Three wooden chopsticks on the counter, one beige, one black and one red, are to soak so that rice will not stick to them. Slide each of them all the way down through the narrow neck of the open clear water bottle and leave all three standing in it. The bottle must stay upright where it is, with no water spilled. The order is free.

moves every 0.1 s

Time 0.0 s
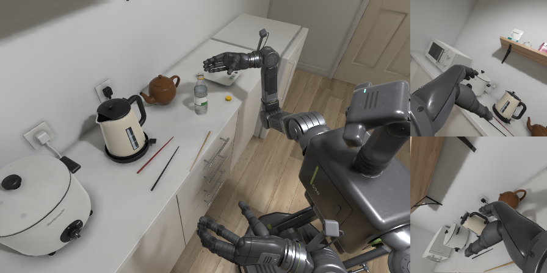C548 R511619445434505425426509566096t515488623i521606624m504606625r487607622l472604602e580691453 L511624303440518578578535551096t515512623i521394624m504394625r487393622l472396602e570685228

R500499499 L500499499
R501496499 L501497499e499501505
R502491499e498493499 L502491499e499502513
R503483499500500501500e498486499 L503483499500500501500e502499519
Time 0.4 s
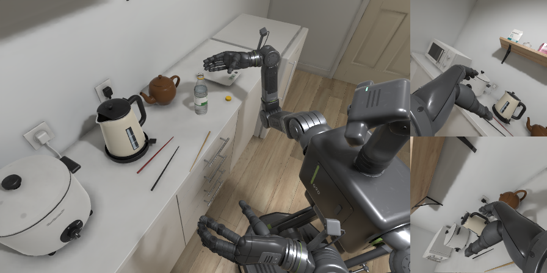C548 R511617445434504425425509566096t515488623i521606624m504606625r487607622l472604602e580690453 L511622303440518578578536551096t515512623i521394624m504394625r487393622l472396602e569685230

R503476500e497480499 L502475500e503492521
R502470500e498473501 L502470499e502485521
R501469499e498471502 L501469499e502482519
R500472498e500473501 L500473499e505482516
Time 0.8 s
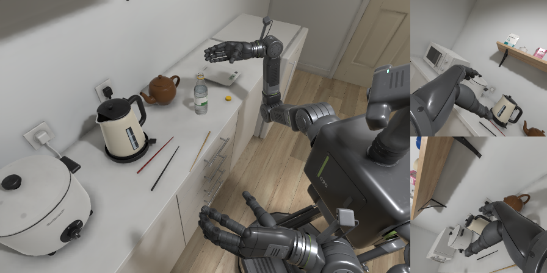C548 R512607446434504425425508566096t515488623i521606624m504606625r487607622l472604602e579681453 L512611303440518578578536551096t515512623i521394624m504394625r487393622l472396602e570680237

R500473498e500474500 L499475499e506481514
R499475498e500476499 L500477499e507482512
R499476499e500476499 L500476498e506482511
R499477499e501477499 L499477498e506482511
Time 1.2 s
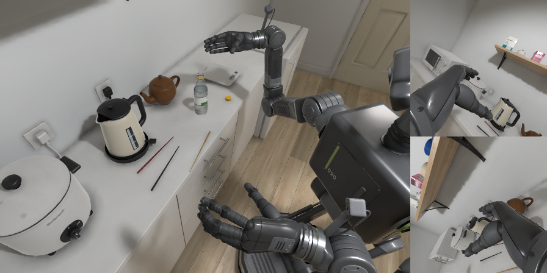C548 R512598446434504425425509566096t515488623i521606624m504606625r487607622l472604602e579671453 L512602303440518578578536551096t515512623i521394624m504394625r487393622l472396602e572673242

R500476499e500477499 L499477498e505481511
R499477498e500478499 L499479499e506482511
R499478498e499478498 L499479499e505483512
R499478498e499478498 L499479498e504483513
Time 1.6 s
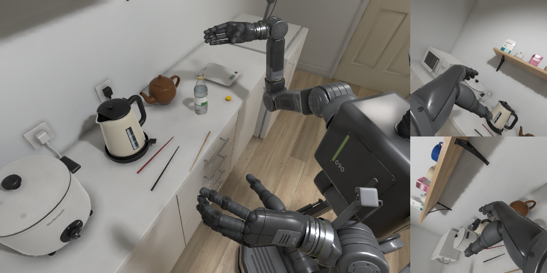C548 R511589445434504425425509566096t515488623i521606624m504606625r487607622l472604602e579662453 L511593303440518578578536551096t515512623i521394624m504394625r487393622l472396602e575666246

R499480498e499479497 L499481498500500499500e504485514
R498484499500500499500e499483495 L499486498e508488514
Re498490495 L498492499e506495514
hold
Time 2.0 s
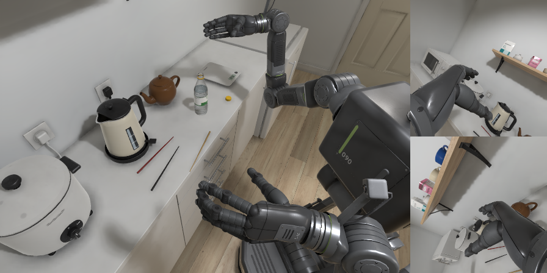C548 R511584445434504425425509566096t515488623i521606624m504606625r487607622l472604602e579656451 L511589303441518578578536551096t515512623i521394624m504394625r487393622l472396602e577662251

L499500499
R500498498
hold
hold
hold
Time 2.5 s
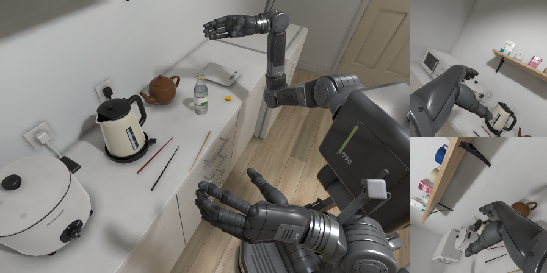C548 R511584445434504425425509566096t515488623i521606624m504606625r487607622l472604602e578656451 L511589303440519578578536551096t515512623i521394624m504394625r487393622l472396602e577662252

Ri498500500m500487500r500495501
Ri496500500m500461491r500472499l501485506
Ri495500500m501444468r501440477l505454502
Rm502454454r502442452l507437477
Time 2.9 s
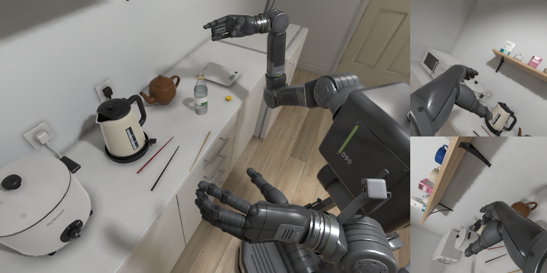C548 R511584445434504425425509566077t515488623i517605624m505555605r485558610l473570608e578656451 L511589303440519578578536551096t515512623i521394624m504394625r487393622l472396602e577662252

Ri498500500m502478461r505468448l506454454
Rl504483460
Rm500499493r500500489l501499481
Rm500500498l500501494
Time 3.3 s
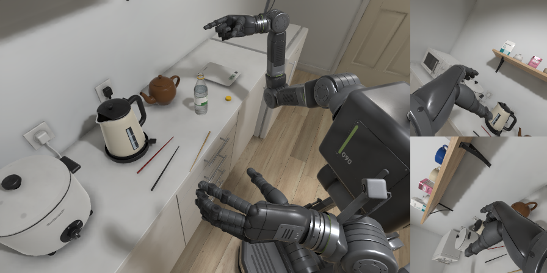C548 R511584445434504425425509566072t515488623i515605624m506544575r490540567l478539563e578656451 L511589303440519578578536551096t515512623i521394624m504394625r487393622l472396602e577662252

R499503497502500499500t500504501i500496501r500500499l501500496
R497513493506499497500t500510501i500490501
R495525489510497495500t500511501i500488501 L500500498
R494537485514495493500t500511500i500487496
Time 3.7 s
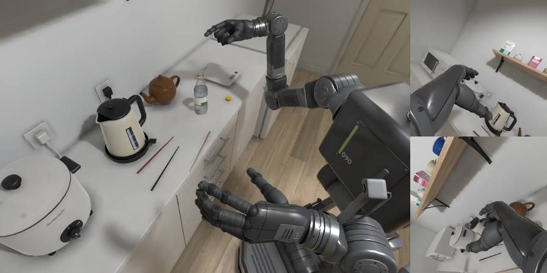C548 R510591443436514424424507565055t515498624i516593625m506544575r490540566l479539560e580658450 L511589303440519578578536551096t515512623i521394624m504394625r487393622l472396602e577662252

R493544482516495491500t500510495i500487488
R492549480518495490500t500512488i501487483
R491550480518494490500t501512483i501490487
R492551481519494490500t501510487i501490494
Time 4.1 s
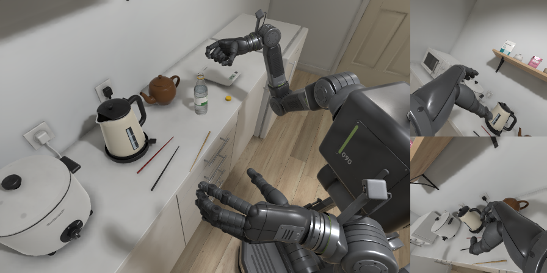C548 R507611436445538426420502560031t516514611i517576608m506544575r490540566l479539560e586663447 L511589303440519578578536551096t515512623i521394624m504394625r487393622l472396602e577662252

R493551483519494490500t501511493i501490499
R493550485519494490500t501510498i501489500
R494550487518494490500t501511499i501495500
R495551488519494490500i500496500
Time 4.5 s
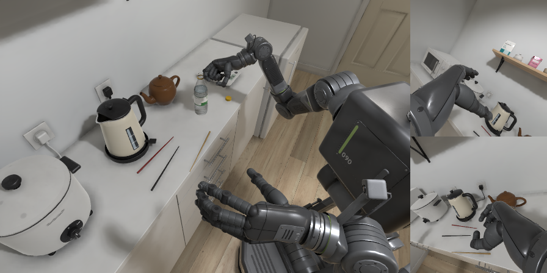C548 R505631431457562434416498554013t517526607i518566608m506544575r490540566l479539560e593665445 L511589303440519578578536551096t515512623i521394624m504394625r487393622l472396602e577662252

R496551490519495490500t499499499i500497498m500500499
R496551491519495490500t499495500i500499500m500500499
R496550492518495490500t500500501i500499500m500499500
R496551493519494490500t501503500i500500501m500500501
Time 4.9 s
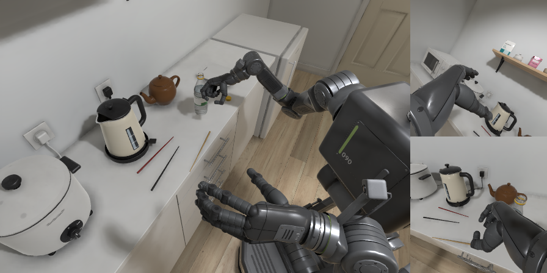C548 R505652429471581449412497547013t517526607i518564608m506543574r490540566l479539560e599666445 L511589303440519578578536551096t515512623i521394624m504394625r487393622l472396602e577662252

R496551493519494490500t501504500
R496552493519494490500t501504498i501496498m500500499r500500499
R497549493518495491500t501510496i502489495m500500497r500500497l500500498
R497545493516496492500t500501500i499500500m500501500r500499500l500501500
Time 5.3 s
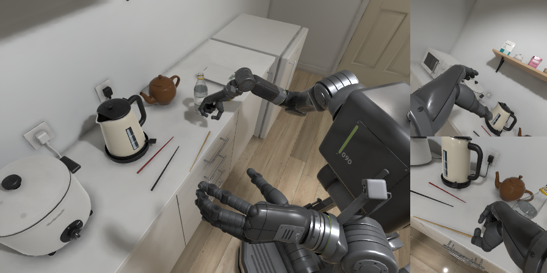C548 R504672427485594469408498539002t518534604i519557605m506543572r490540564l479539559e602664446 L511589303440519578578536551096t515512623i521394624m504394625r487393622l472396602e577662252

R498538494514496493500i499504502m500500501r500500501
R498529495511497494500l500500501
R499518497507498496500
R499508498
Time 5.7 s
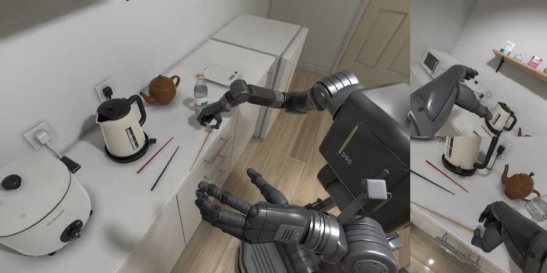C548 R503683426493598481407500536008t518530606i518564608m506543574r490540566l479539560e601664447 L511589303440519578578536551096t515512623i521394624m504394625r487393622l472396602e577662252

R500502499
hold
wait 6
R500498498
hold
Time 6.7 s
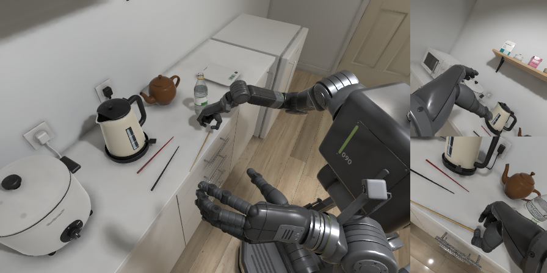C548 R504683426493598481407500536008t518530606i518564608m506543574r490540566l479539560e601664447 L511589303441519578578536551096t515512623i521394624m504394625r487393622l472396602e577662252

hold
hold
R500507499
R500514499
R500519498
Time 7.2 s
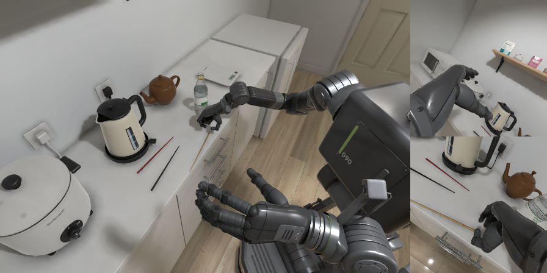C548 R504686426493598481407500536008t518530606i518564608m506543574r490540566l479539560e602664446 L511589303440519578578536551096t515512623i521394624m504394625r487393622l472396602e577662252

R500517499501499500500
R500516499
R500514499
R500511499
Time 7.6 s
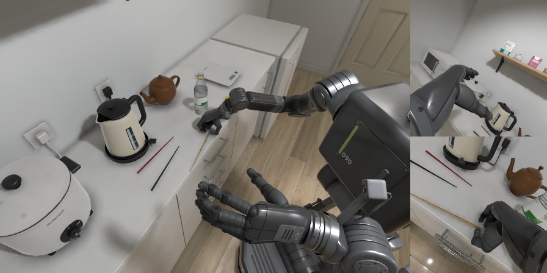C548 R504692426493598481406500535008t518530606i518564608m506543574r490540566l479539560e604666444 L511589303440519578578536551096t515512623i521394624m504394625r487393622l472396602e577662252

R500508499
R500505499
hold
Rt500500501
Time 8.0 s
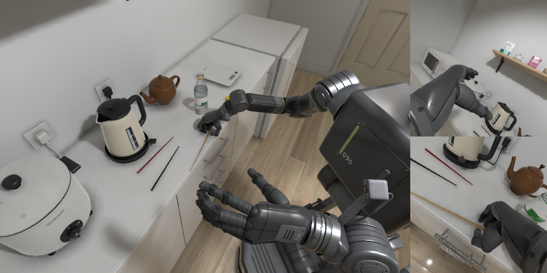C548 R504693426492598481406499535008t518530605i518564607m506543574r490540566l479539560e604666443 L511589303440518578578536551096t515512623i521394624m504394625r487393622l472396602e577662252

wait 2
Rt500504501i501496500
hold
Ri500496501
Ri500496501
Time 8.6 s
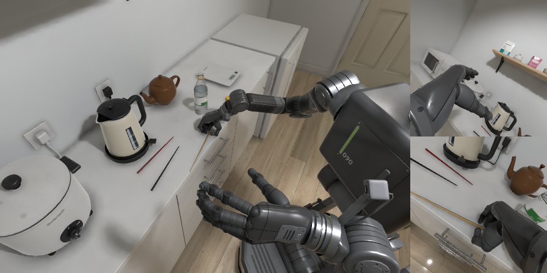C548 R504693426492598481406499535004t518533606i518560608m506543574r490540566l479539560e604666443 L511589303440518578578536551096t515512623i521394624m504394625r487393622l472396602e577662252

Rt500503501i500495501
Ri500495500
Rt499503500i500495500
Ri501495500
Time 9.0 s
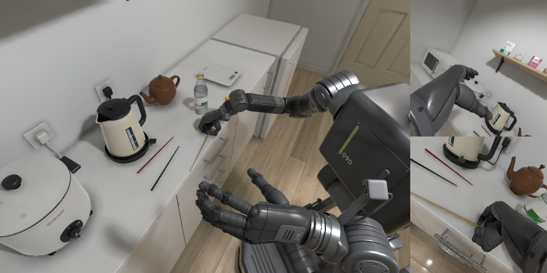C548 R503693426492598481406499535000t518535606i519555608m506543574r490540566l479539560e604666443 L511589303440518578578536551096t515512623i521394624m504394625r487393622l472396602e577662252

Rt500503500
Rt500499500i500499500
Rt500502499i500498498m500500498r500500498l500500498
Rm500500497r500500497l501500497
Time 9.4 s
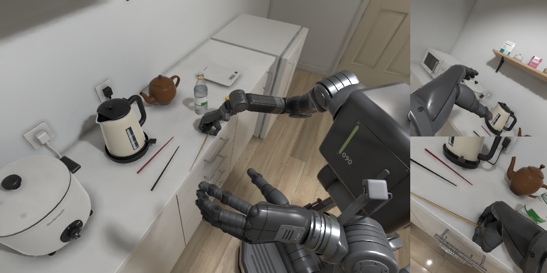C548 R503693426492598481406499535000t518536605i519553607m506543573r490540565l479539559e604666443 L511589303440518578578536551096t515512623i521394624m504394625r487393622l472396602e577662252

Rt500503499i500497499m500500497r500500497
Rm500500497r500500497l501501497
R501500499m500500497r500500497
R501495499502500498500
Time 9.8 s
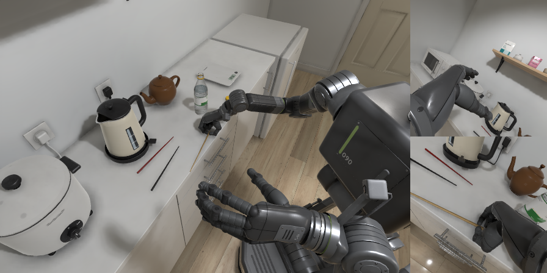C548 R503693426493598481406499535000t518536605i519553607m507543569r490540561l479540555e604666443 L511589303440518578578536551096t515512623i521394624m504394625r487393622l472396602e577662252

R501489499504500498500m500500497r500500497l500500498
R500485498506500498500m500500497l500500498e489493509
R499481498507500497500t500502500r500501498l500501498e485491511
R499476497510500496500i500498499m500501500r499502500l500501500e479489513
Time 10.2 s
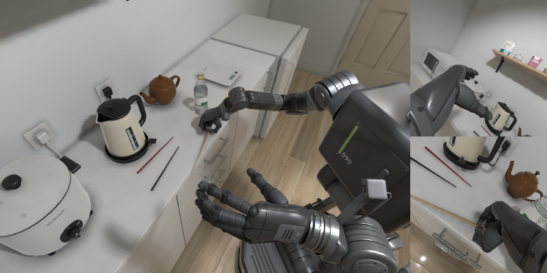C548 R504688426496599489406500535000t518536606i519553608m507543566r490541559l479541553e601664446 L511589303441519578578536551096t515512623i521394624m504394625r487393622l472396602e577662252

R499470497511500496500l500500501e474486514
R499466496513500495500m500500501
R499470497510501496500m500500501r500500501
R500481498
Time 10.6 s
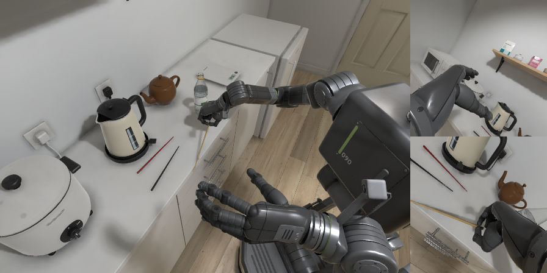C548 R503677426501600504407500536000t518536606i519553608m507544567r490541560l478540554e590659451 L511589303440519578578536551096t515512623i521394624m504394625r487393622l472396602e577662252

R500493499502500499500
hold
Rm500500501
hold
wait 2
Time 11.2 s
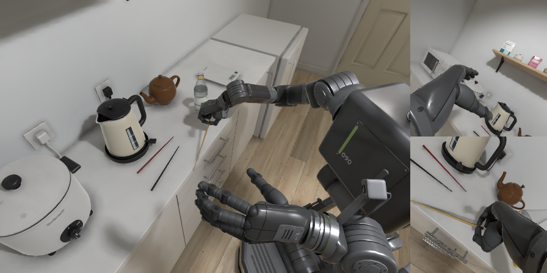C548 R503676426501600505406500535000t518536606i519553608m507544568r490541560l478540554e589658452 L511589303441519578578536551096t515512623i521394624m504394625r487393622l472396602e577662252

R500491498502497499500
R500482497504494498500
R499472496507490498500
R499467496509488497500
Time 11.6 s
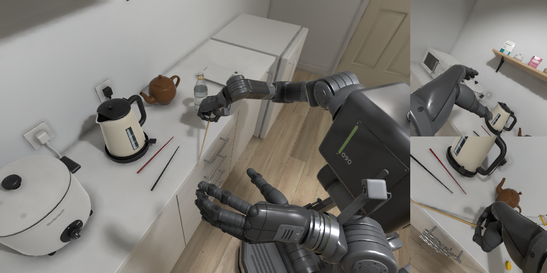C548 R503669425503599511404500527000t518536606i519553608m507544568r490541560l478540554e585654454 L511589303440519578578536551096t515512623i521394624m504394625r487393622l472396602e577662252

R499463495511486497500
R499461495512485497500
R500462495512484498500
R500462495512484499500
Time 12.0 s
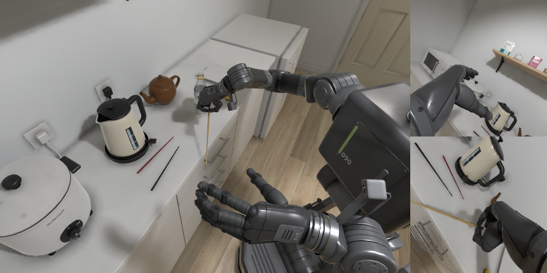C548 R503655424502596527400500507000t518536606i519553608m507544568r490541560l478540554e577643459 L511589303440519578578536551096t515512623i521394624m504394625r487393622l472396602e577662252

R500461495513484500500
R500461495514484500500
R501461495514484500500
R501461495513483501500
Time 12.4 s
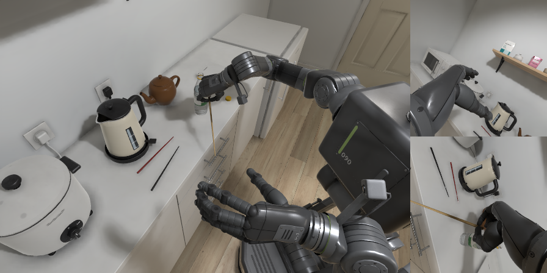C548 R503641424494590543401501486000t518536606i519553608m507544568r490541560l478540554e571630463 L511589303440519578578536551096t515512623i521394624m504394625r487393622l472396602e577662252

R501461495513483502500
R501461496513483504500
R500462499514483504500
R499462503513483505500
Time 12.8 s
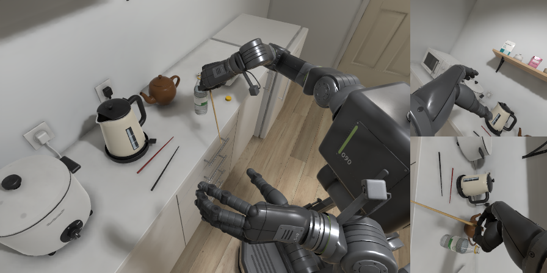C548 R502626423479580556407501464000t518536606i519553608m507544568r490541560l478540554e570620466 L511589303441518578578536551096t515512623i521394624m504394625r487393622l472396602e577662252

R498462508513483505500
R497463513512483506500
R495463519512483507500
R494462525512483508500
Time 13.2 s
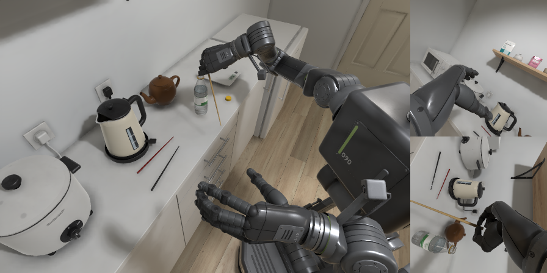C548 R500611429459569560417500444000t518536606i519553608m507544568r490541560l478540554e570623465 L511589303441519578578536551096t515512623i521394624m504394625r487393622l472396602e577662252

R492462530512484508500
R491462534511484508500
R490463537510484508500
R490462539510484509500
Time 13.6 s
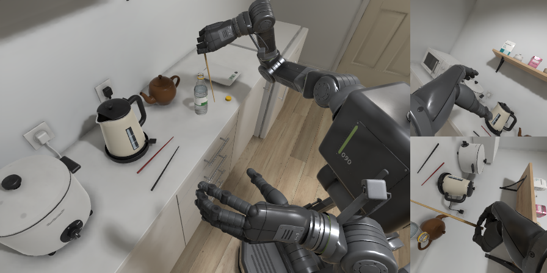C548 R496597443440555558431500428000t518536606i519553608m507544568r490541560l478540554e570630463 L511589303441519578578536551096t515512623i521394624m504394625r487393622l472396602e577662252

R489462539509485510500
R490463538508486510500
R491466534507487509500
R492470530506489508500
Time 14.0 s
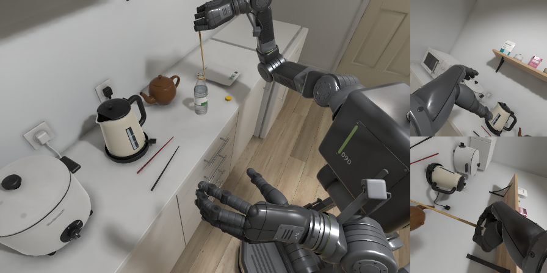C548 R491583457424542550445500416000t518536606i519553608m507544568r490541560l478540554e569629463 L511589303441519578578536551096t515512623i521394624m504394625r487393622l472396602e577662252

R493476523504491506500
R495482517503494504500
R498490508502497502500
R499495502
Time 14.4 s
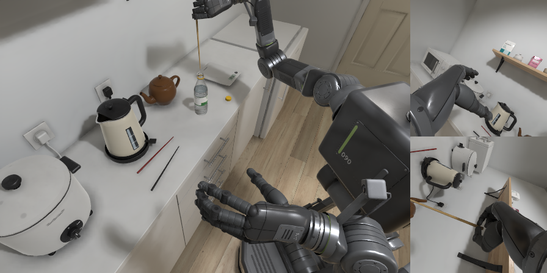C548 R489578463419537545452501413000t518536606i519553608m507544568r490541560l478540554e569626464 L511589303441519578578536551096t515512623i521394624m504394625r487393622l472396602e577662252

R500498499
hold
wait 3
R500503499
R501507500
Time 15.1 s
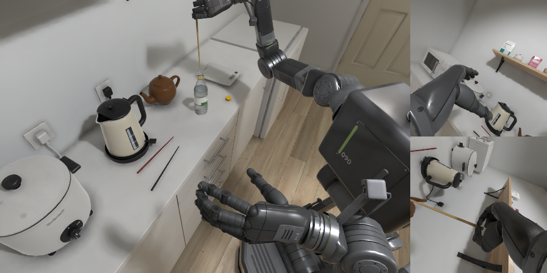C548 R489578463419537546451501413000t518536606i519553608m507544568r490541560l478540554e569626464 L511589303440519578578536551096t515512623i521394624m504394625r487393622l472396602e577662252

R501511501
R501510501
R500509500
R500507500
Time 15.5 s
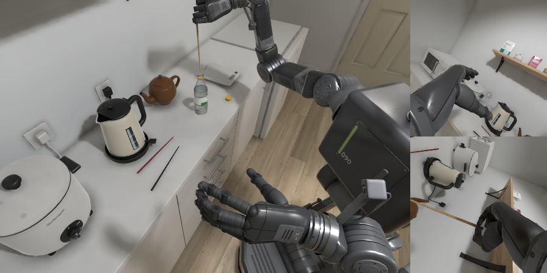C548 R489582464419537545451501413000t518536606i519553608m507544568r490541560l478540554e569630462 L511589303441519578578536551096t515512623i521394624m504394625r487393622l472396602e577662252

hold
hold
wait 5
R501501498
R501504498
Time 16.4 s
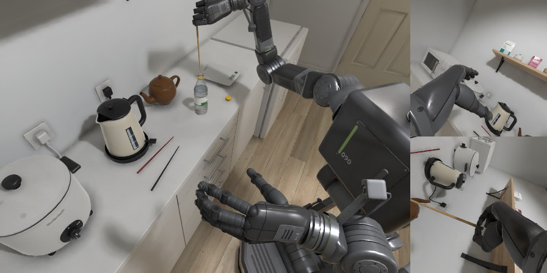C548 R489583464419537546451501413000t518536606i519553608m507544568r490541560l478540554e569632462 L511589303441519578578536551096t515512623i521394624m504394625r487393622l472396602e577662252

R501508498
R500511499
R501514499
R501517499
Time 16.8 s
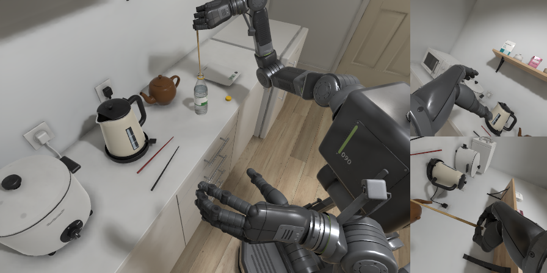C548 R489588464419537545451501413000t518536606i519553608m507544568r490541560l478540554e569636460 L511589303441519578578536551096t515512623i521394624m504394625r487393622l472396602e577662252

R502522500
R501529499
R502538500
R502545500
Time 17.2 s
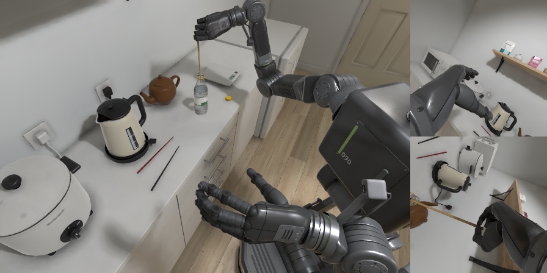C548 R490598464419536546451501413000t518536606i519553608m507544568r490541560l478540554e570646455 L511589303441519578578536551096t515512623i521394624m504394625r487393622l472396602e577662252

R503550500
R503551499
R503551500
R503550500
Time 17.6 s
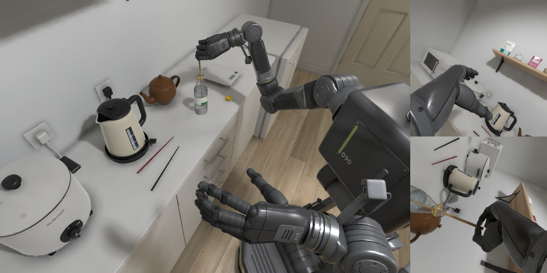C548 R491618464419536546451501413000t518536606i519553608m507544568r490541560l478540554e576661446 L511589303441519578578536551096t515512623i521394624m504394625r487393622l472396602e577662252

R502545500
R502537500
R502527499
R501520499
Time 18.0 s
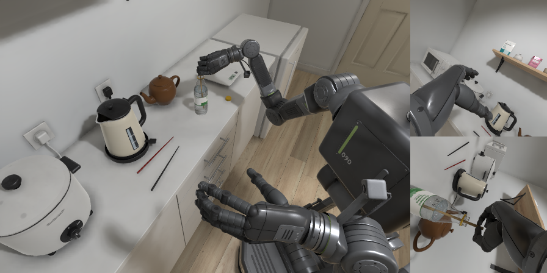C548 R492633465419536546451501413000t518536606i519553608m507544568r490541560l478540554e582670438 L511589303441519578578536551096t515512623i521394624m504394625r487393622l472396602e577662252

R500510499
R500504499
hold
hold
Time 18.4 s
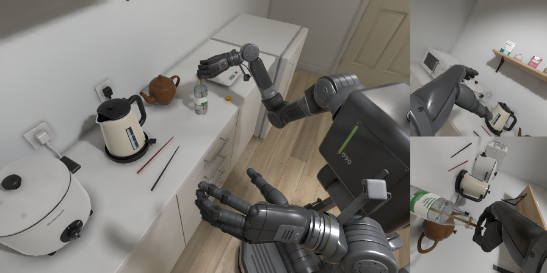C548 R492636465419536546451501413000t518536606i519553608m507544568r490541560l478540554e584671436 L511589303440519578578536551096t515512623i521394624m504394625r487393622l472396602e577662252

hold
hold
hold
Ri500499500
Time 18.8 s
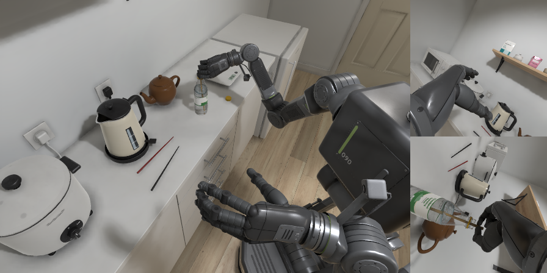C548 R492636465419537546451501413000t518536606i519553608m507544568r490541560l478540554e584671436 L511589303441519578578536551096t515512623i521394624m504394625r487393622l472396602e577662252

Rt501500500i500499500
Rt500499500i500501500
Rt500498500i500502499
Rt500497500i500503499
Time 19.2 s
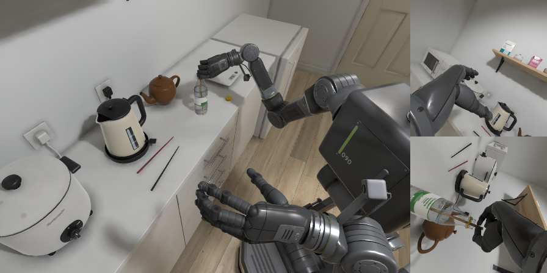C548 R492636465419537546451501413000t518535606i519554608m507544568r490541560l478540554e584671436 L511589303441519578578536551096t515512623i521394624m504394625r487393622l472396602e577662252

Rt500494501i499508500m500500502r500500502l500500501
Rt500494500i499509500m500499503l501499503
Rt500497500m500499504r500500503l501499504
Rm500500504l501499503
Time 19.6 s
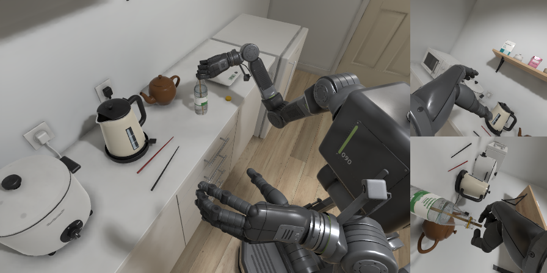C548 R492636465419537546451501413009t518529606i518563607m507543571r490541562l479539557e584671436 L511589303441519578578536551096t515512623i521394624m504394625r487393622l472396602e577662252

Rr500500502l500500502
Rr500500502
Rl500500501
R502496498r500499501
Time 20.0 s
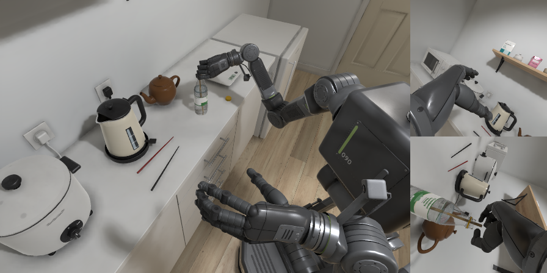C548 R492636465419537546451501413009t518530606i518564607m507544574r490541565l479539559e584671436 L511589303440519578578536551096t515512623i521394624m504394625r487393622l472396602e577662252

R507490495r500499501
R511485493
R514482491
R516481489
